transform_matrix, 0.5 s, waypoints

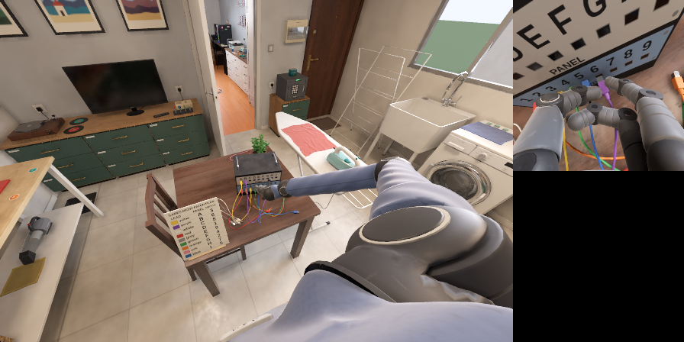R 759 -504 822, 64 -28 -71, -65 -69 -32, 0, tips 0 -6 166, 15 19 178, -15 -25 119. Base. Camera 125 -54 1737, 61 -39 -69, -54 -84 0
matrix: 0.400 -0.651 0.645 0.759 -0.673 -0.687 -0.276 -0.504 0.623 -0.323 -0.713 0.822; gripper: 0.000; thumb: 0.000 -0.006 0.166; index: 0.015 0.019 0.178; middle: -0.015 -0.025 0.119
base: 0.000 0.000 0.000

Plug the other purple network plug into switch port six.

matrix: 0.402 -0.652 0.643 0.761 -0.675 -0.685 -0.274 -0.506 0.619 -0.324 -0.716 0.824; thumb: 0.000 0.006 0.157; index: 0.015 0.000 0.170
